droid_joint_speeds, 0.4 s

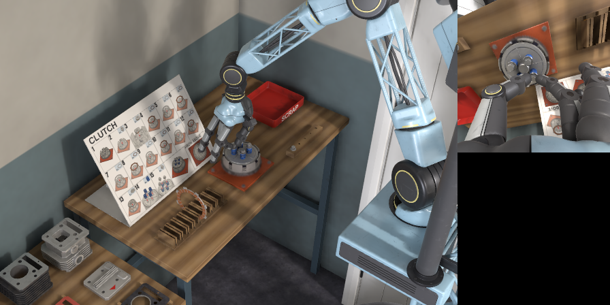R joints 22 31 34 111 -24 45 -46, 668 51 115, 1 0 -100, 32 95 0, 7, tips 0 -17 176, 30 95 176, 0 13 178, -30 102 174. Torso joints 487. Base. Camera -359 1367 1486, 48 -60 -65, -78 -63 1

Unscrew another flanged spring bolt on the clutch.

[0.29, 0.14, 0.41, -0.01, -0.33, 0.12, -1.54, 1.00, 0.000, 0.000, 0.000, 0.000, 0.000, 0.000, 0.000, 0.000, 0.000, 0.000, 0.000, 0.000, 0.000, 0.000, 0.000, 0.000]
